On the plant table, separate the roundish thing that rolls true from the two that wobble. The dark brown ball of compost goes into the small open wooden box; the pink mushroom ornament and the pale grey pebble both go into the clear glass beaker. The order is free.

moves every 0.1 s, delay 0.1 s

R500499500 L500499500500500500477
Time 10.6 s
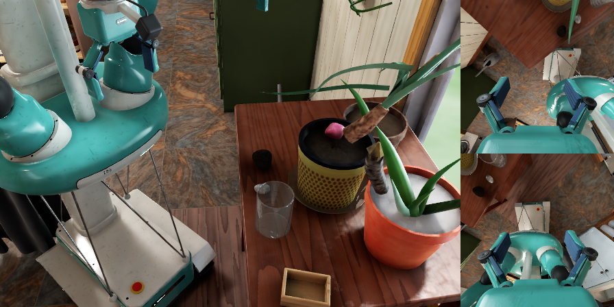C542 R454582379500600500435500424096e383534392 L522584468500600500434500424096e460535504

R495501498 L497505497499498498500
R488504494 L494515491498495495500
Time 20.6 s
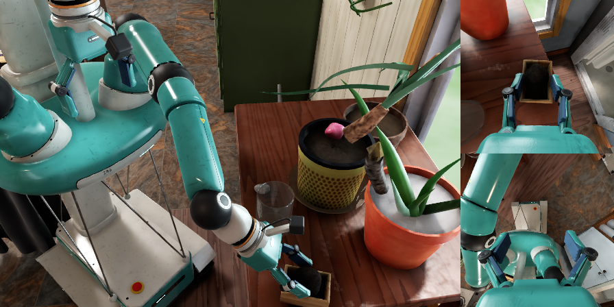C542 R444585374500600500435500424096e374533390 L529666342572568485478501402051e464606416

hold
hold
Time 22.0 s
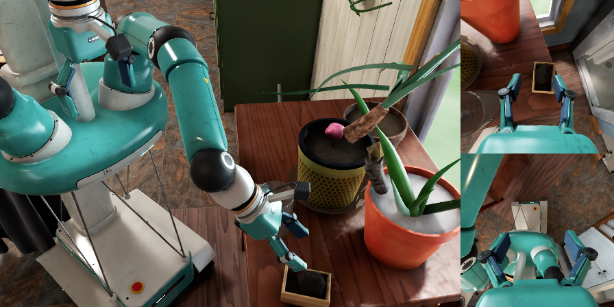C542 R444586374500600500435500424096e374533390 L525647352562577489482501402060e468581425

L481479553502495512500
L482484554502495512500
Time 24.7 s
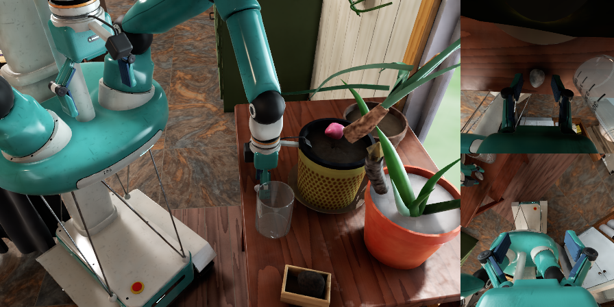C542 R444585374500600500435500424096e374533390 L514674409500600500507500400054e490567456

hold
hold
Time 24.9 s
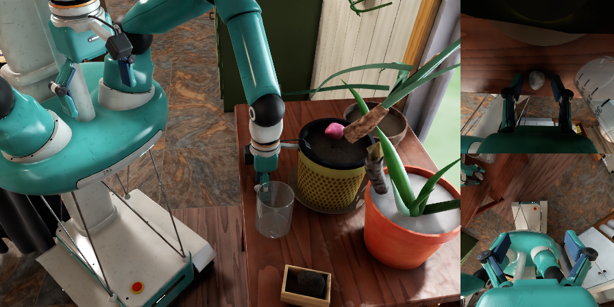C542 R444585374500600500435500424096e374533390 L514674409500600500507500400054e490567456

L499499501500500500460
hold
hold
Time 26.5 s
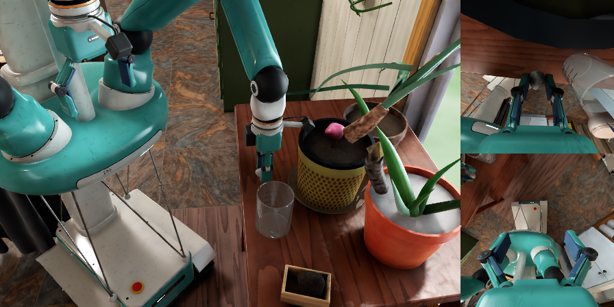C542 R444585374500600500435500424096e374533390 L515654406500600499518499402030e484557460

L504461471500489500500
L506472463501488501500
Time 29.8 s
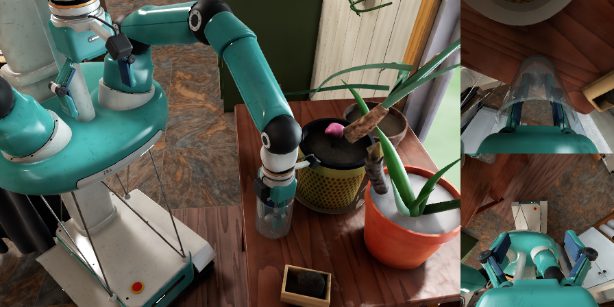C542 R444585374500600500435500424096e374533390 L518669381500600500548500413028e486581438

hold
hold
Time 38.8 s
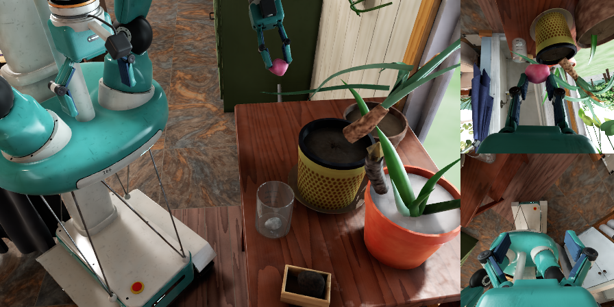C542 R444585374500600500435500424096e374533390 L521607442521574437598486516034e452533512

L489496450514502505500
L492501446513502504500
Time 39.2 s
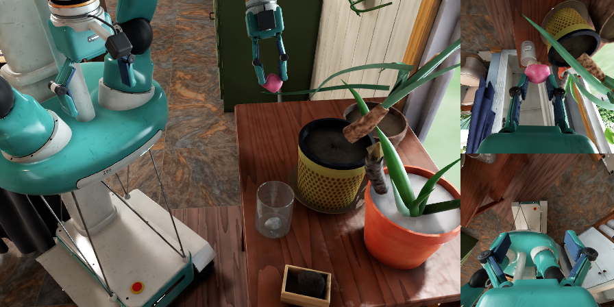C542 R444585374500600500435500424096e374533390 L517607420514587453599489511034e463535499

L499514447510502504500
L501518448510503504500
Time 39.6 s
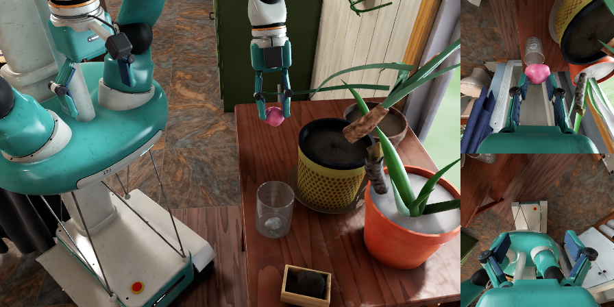C542 R444585374500600500435500424096e374533390 L517615397507594468600494505034e474544474

L503533458513503503500
L503536466513503503500
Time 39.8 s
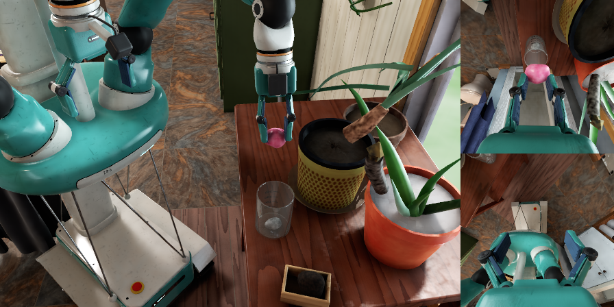C542 R444585374500600500435500424096e374533390 L518623388504597478600496502034e478551461

L502536476511503503500
L501530485509502502500
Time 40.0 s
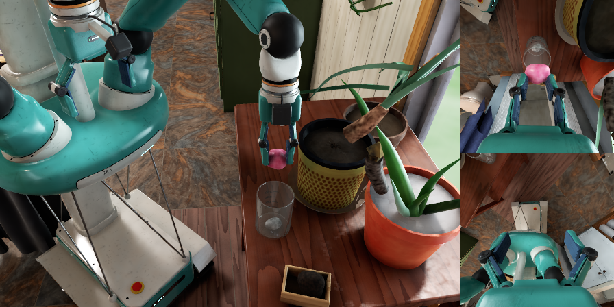C542 R444586374500600500435500424096e374533390 L518631382501599487600499500034e480560451

L501522494506501501500
L500513498504501500500
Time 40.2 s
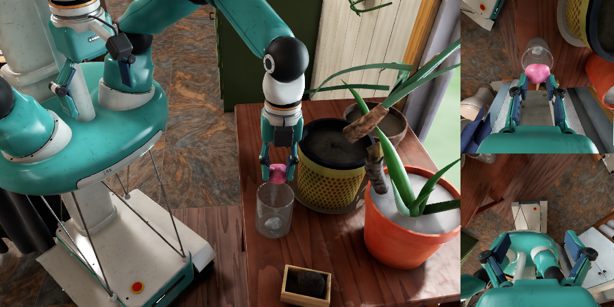C542 R444586374500600500435500424096e374533390 L518636381500600492600500499034e481566446

hold
hold
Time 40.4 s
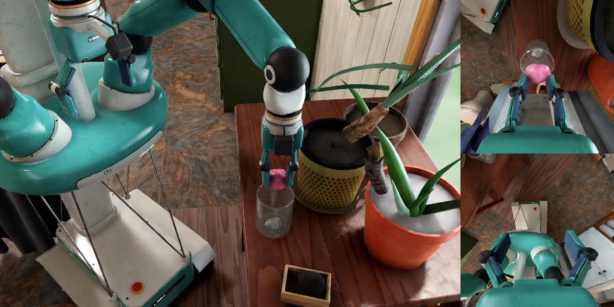C542 R444585374500600500435500424096e374533390 L518638380500600494600500498034e481567445

L500498501
hold
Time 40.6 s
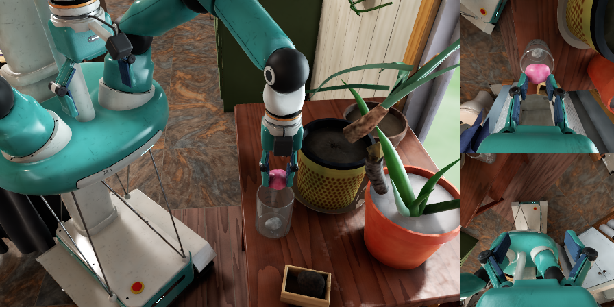C542 R444585374500600500435500424096e374533390 L518638380500600493600500498034e481567445

hold
hold
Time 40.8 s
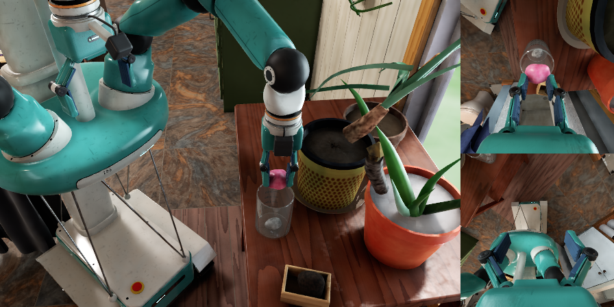C542 R444585374500600500435500424096e374533390 L519638380500600493600500498034e481567445

L499505501
L499511501
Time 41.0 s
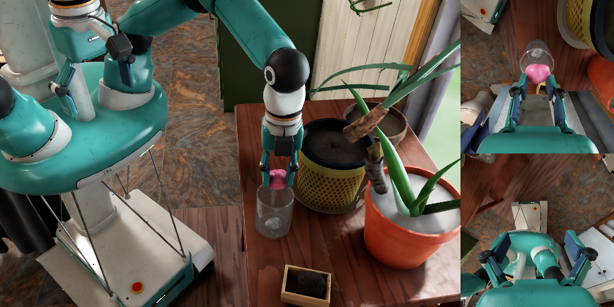C542 R444585374500600500435500424096e374533390 L518639381500600493600500498034e481567445

L500514501
L500514501
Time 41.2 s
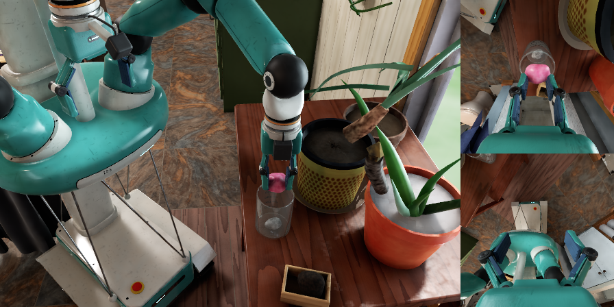C542 R444585374500600500435500424096e374533390 L519642381500600493600500498034e482568445

L499515501
L499514500
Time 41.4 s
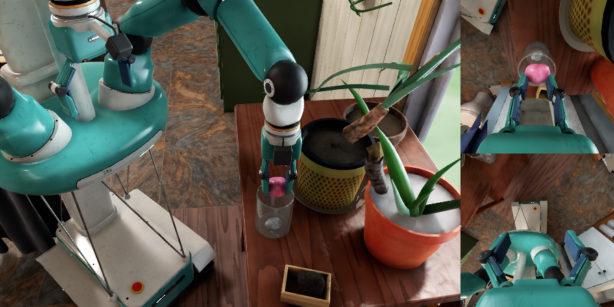C542 R444585374500600500435500424096e374533390 L519646381500600493600500498034e483569444

L499514500
L500514500
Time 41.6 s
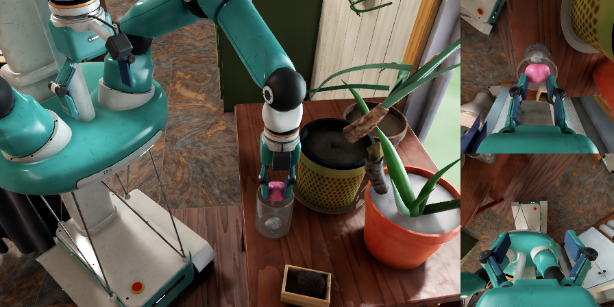C542 R444585374500600500435500424096e374533390 L518650381500600493600500498034e483570444

L500514501499500500500
L500514501
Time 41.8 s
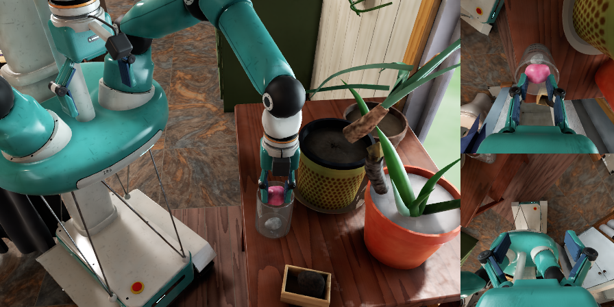C542 R444585374500600500435500424096e374533390 L519652381500600493600500498034e484571444

L499512500
L499509500
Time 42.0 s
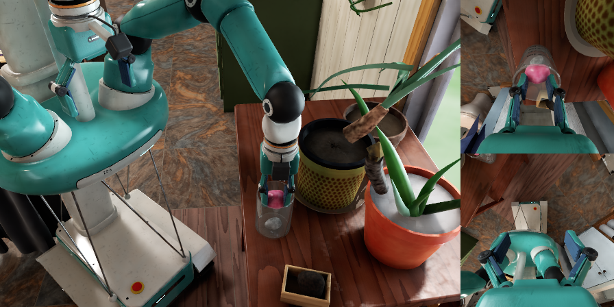C542 R444585374500600500435500424096e374533390 L518656381500600493600500498034e484572443

L500504500
L500501501
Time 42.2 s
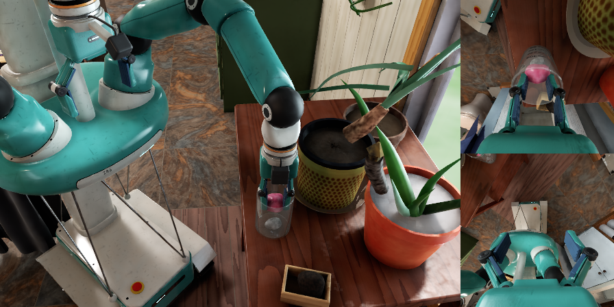C542 R444585374500600500435500424096e374533390 L519657381500600493600500498034e485573443

hold
hold
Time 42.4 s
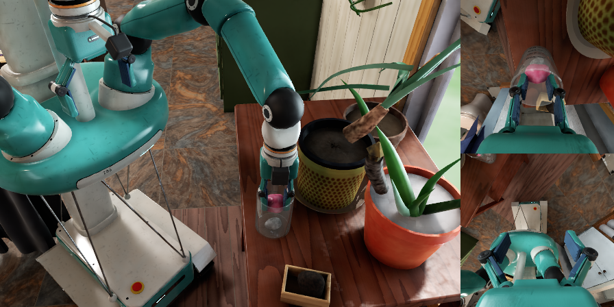C542 R444585374500600500435500424096e374533390 L519657381500600493600500498034e485573443

L499498500500500500510
L499498500500500500504
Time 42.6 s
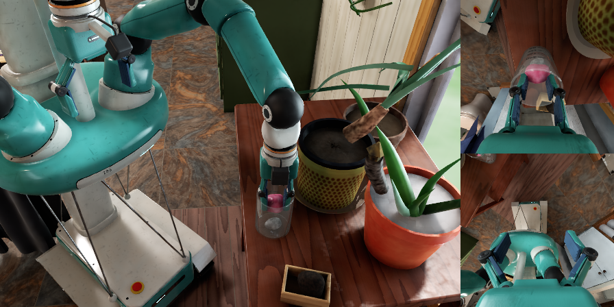C542 R444585374500600500435500424096e374533390 L519657381500600493600500498034e485573443

hold
hold
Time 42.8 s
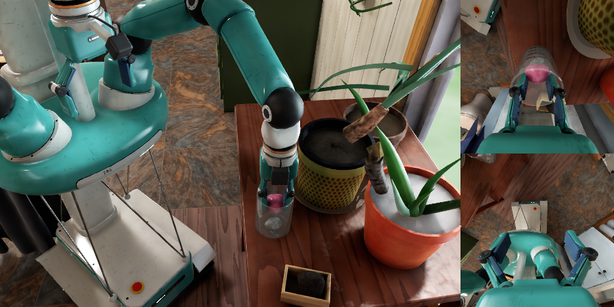C542 R444585374500600500435500424096e374533390 L518657381500600493600500498038e485573443

hold
hold
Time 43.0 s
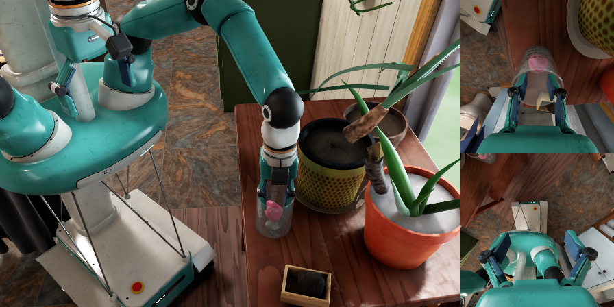C542 R444585374500600500435500424096e374533390 L518657381500600493600500498038e485573443

hold
hold
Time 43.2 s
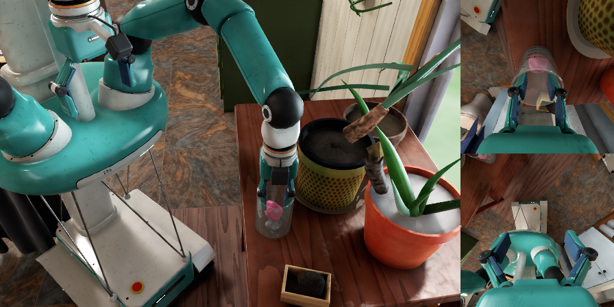C542 R444585374500600500435500424096e374533390 L518657381500600493600500498038e485573443

hold
L500489500
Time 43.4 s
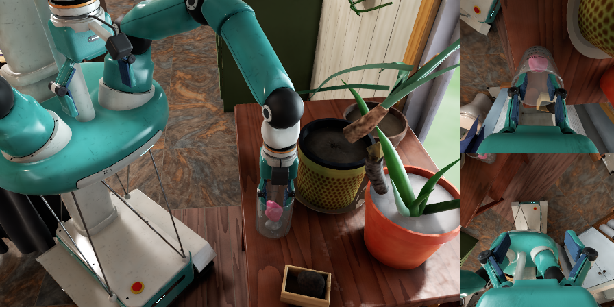C542 R444585374500600500435500424096e374533390 L518657381500600493600500498038e485573443

L500479500
L499472500
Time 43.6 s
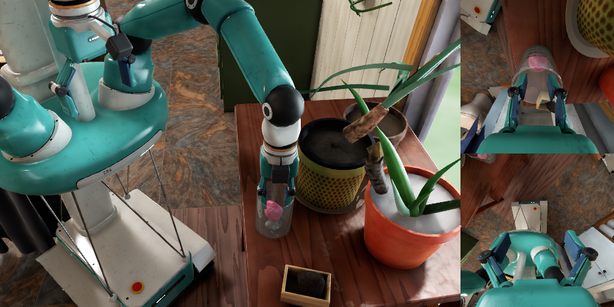C542 R444586374500600500435500424096e374533390 L519653381500600493600500498038e484571444

L499471501
L500468501
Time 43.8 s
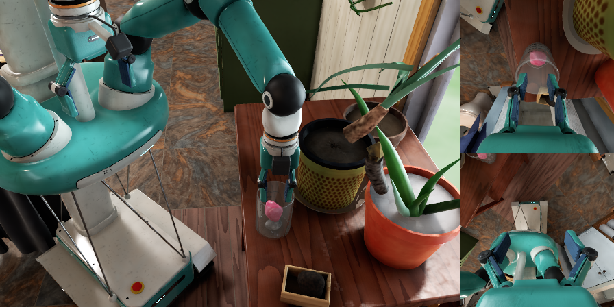C542 R444585374500600500435500424096e374533390 L518647381500600493600500498038e483569444

L500463500
L499459500
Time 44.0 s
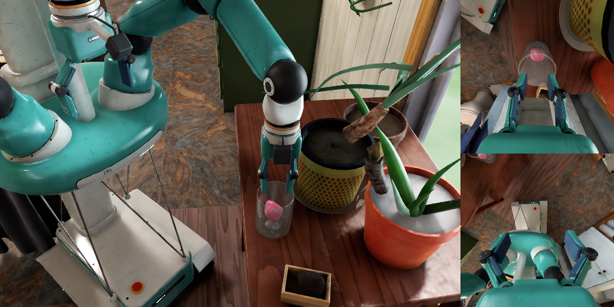C542 R444586374500600500435500424096e374533390 L519640381500600493600500498038e482567445

L499457500
L500461501
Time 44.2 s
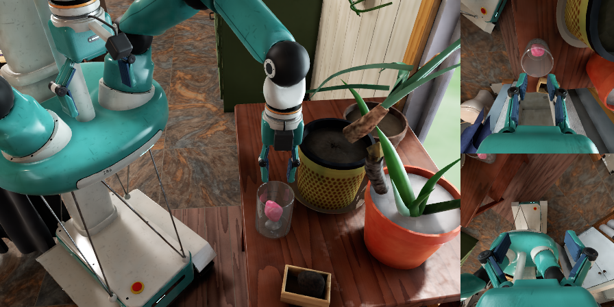C542 R444585374500600500435500424096e374533390 L518631381500600493600500498038e480565446

L500468501
L500477500
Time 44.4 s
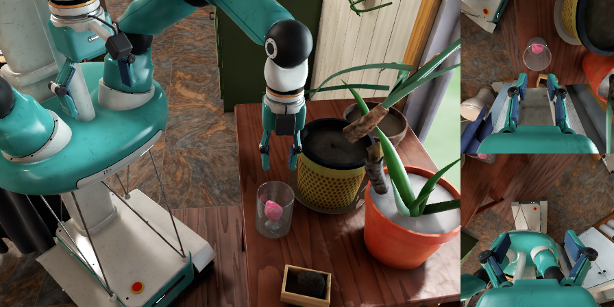C542 R444585374500600500435500424096e374533390 L518624381500600493600500498038e479564446

L499485500
L499492500
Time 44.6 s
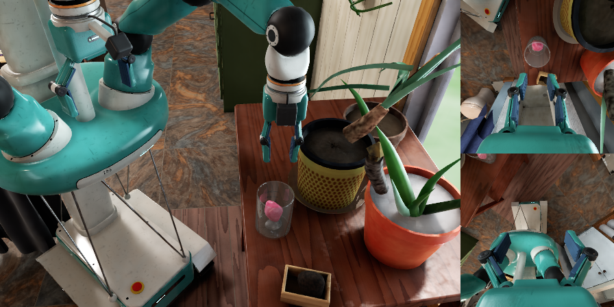C542 R444585374500600500435500424096e374533390 L518620381500600493600500498038e479564445

hold
hold
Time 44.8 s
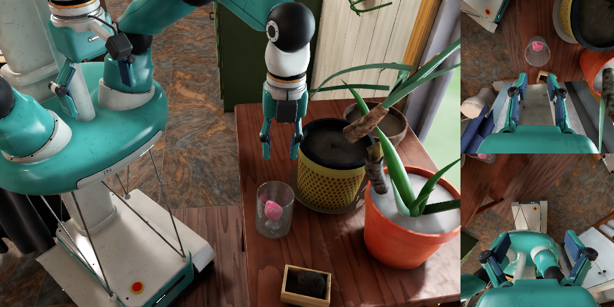C542 R444585374500600500435500424096e374533390 L518620381500600493600500498038e479564445

hold
hold
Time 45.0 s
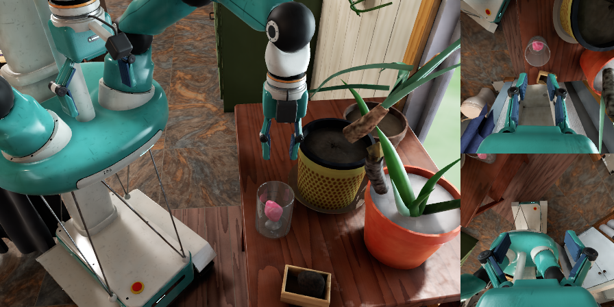C542 R444585374500600500435500424096e374533390 L518620381500600493600500498038e479564445

hold
hold
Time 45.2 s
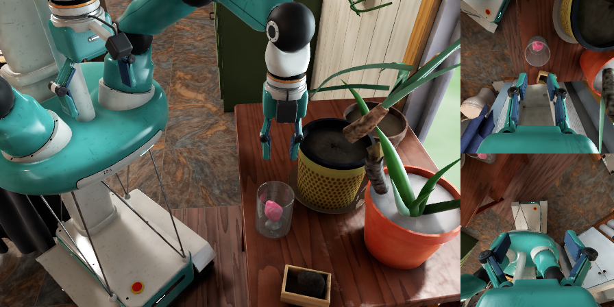C542 R444585374500600500435500424096e374533390 L518620381500600493600500498038e479564445

hold
hold
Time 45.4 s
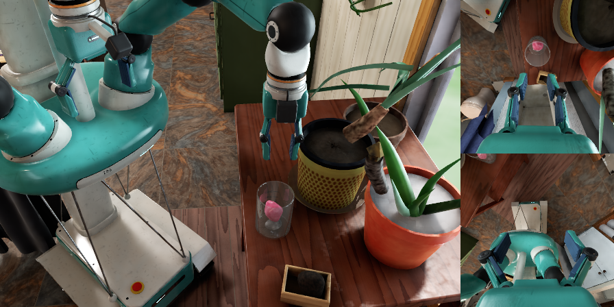C542 R444585374500600500435500424096e374533390 L518620381500600493600500498038e479564445

hold
hold
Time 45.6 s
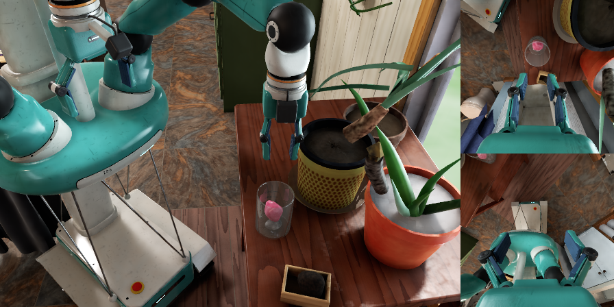C542 R444585374500600500435500424096e374533390 L518620381500600493600500498038e479564445

done
